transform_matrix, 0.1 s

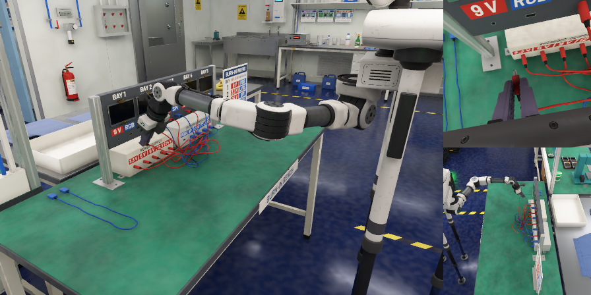R 887 273 164, 51 -2 -86, -2 -100 1, 10. Base. Camera 165 1074 587, 42 -82 -39, -89 -46 -1
matrix: 0.859 -0.025 0.511 0.887 -0.015 -1.000 -0.023 0.273 0.511 0.012 -0.859 0.164; gripper: 0.010
base: 0.000 0.000 0.000

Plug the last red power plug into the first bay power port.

matrix: 0.855 -0.049 0.516 0.904 -0.038 -0.999 -0.031 0.284 0.517 0.007 -0.856 0.169; gripper: 0.000
